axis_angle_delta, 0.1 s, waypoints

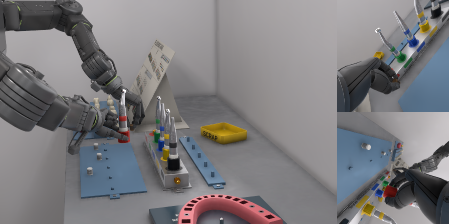R 420 -72 108, 84 18 -51, -21 98 1, 26, tips 13 22 104, 20 60 105, 5 60 105, -9 36 47, -18 35 43. L 466 151 77, 0 0 -100, -98 22 0, 8, tips 12 -28 105, 18 -48 106, 3 -48 105, -11 -42 102, -23 -44 92. Base. Camera 329 -1433 514, 15 96 -25, 99 -16 -3

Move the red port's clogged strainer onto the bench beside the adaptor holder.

right position: 0.0 -0.1 0.0; gripper: 1.1; thumb: 0.1 1.9 -0.6; index: -0.1 -0.9 -0.2; middle: -0.1 -1.0 -0.3; ring: 0.1 -0.1 0.0; little: 0.0 0.0 0.0
left position: -3.4 -2.5 -3.0; rotation: -0.09 0.75 0.66 0.3; gripper: 0.0; thumb: 0.2 -0.9 -0.3; index: -0.1 0.7 -0.3; middle: 0.0 0.1 -0.1; ring: 0.0 0.0 0.0; little: 0.0 -0.1 0.0
base: 0.1 0.0 0.0
